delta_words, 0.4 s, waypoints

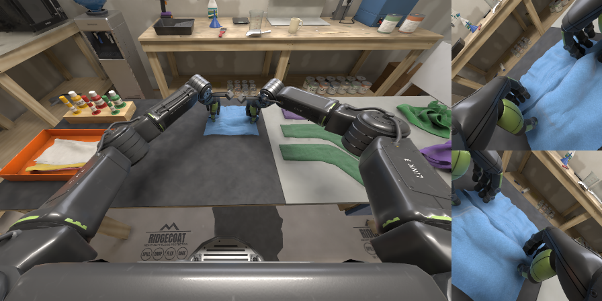R 119 479 565, -2 100 -3, -20 2 98, 25, tips 15 27 124, 21 65 125, 4 70 125, -13 62 122, -28 64 110. L -50 471 575, 0 100 -3, -22 -3 -98, 40, tips 15 -19 124, 21 -75 125, 4 -75 125, -13 -73 122, -28 -75 110. Base. Head 0 52. Camera 495, 0 79 61, 100 0 0

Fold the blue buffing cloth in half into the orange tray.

R right 1 down 1 near 1 tipaway 0 close 1t500500500i500500500m500498500r500500500l500500500 L right 5 up 2 near 9 tipaway 2 cw 2 open 1t500501500i500499500m500500500r500497500l501498499 B500500500 E500500
